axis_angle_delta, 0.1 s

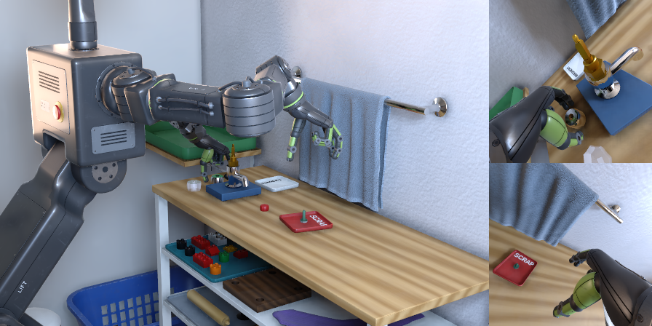R 420 -351 223, -1 1 -100, 94 -33 -1, 93, tips 15 -7 124, 24 101 125, 7 101 126, -10 40 66, -22 39 60. L 496 162 27, 0 1 -100, -98 21 0, 55, tips 16 -12 124, 24 -82 125, 6 -81 125, -10 -40 66, -21 -39 59. Base. Camera -692 -1605 681, 57 78 -28, 81 -59 0

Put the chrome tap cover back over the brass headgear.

right position: 0.0 0.0 0.0; gripper: 9.2; thumb: 0.0 0.0 0.0; index: 0.0 0.0 0.0; middle: 0.0 0.0 0.0; ring: 0.0 0.0 -0.1; little: 0.0 0.0 0.0
left position: -0.1 -0.1 -0.6; rotation: -0.47 -0.82 -0.31 0.1; gripper: 5.5; thumb: 0.1 0.0 0.0; middle: 0.0 0.0 0.0; ring: 0.0 0.0 0.0; little: 0.0 0.0 0.0
base: 0.0 0.0 0.0
